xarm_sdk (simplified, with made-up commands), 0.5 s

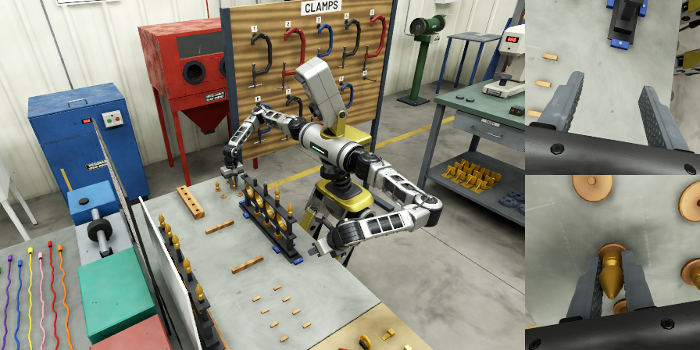R 339 -412 22, 0 0 -100, 100 -2 0, 19. L 394 347 206, -1 -61 -79, -100 2 0, 55. Base. Camera 955 956 1019, -43 -73 -53, -85 53 -4
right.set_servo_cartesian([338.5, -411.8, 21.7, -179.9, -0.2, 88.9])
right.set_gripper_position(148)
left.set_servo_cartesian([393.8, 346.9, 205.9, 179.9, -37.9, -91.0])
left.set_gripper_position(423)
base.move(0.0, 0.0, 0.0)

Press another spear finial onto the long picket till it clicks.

right.set_servo_cartesian([340.0, -394.8, 71.3, -179.8, -0.2, 88.9])
right.set_gripper_position(0)
base.move(-0.2, 0.0, 0.0)
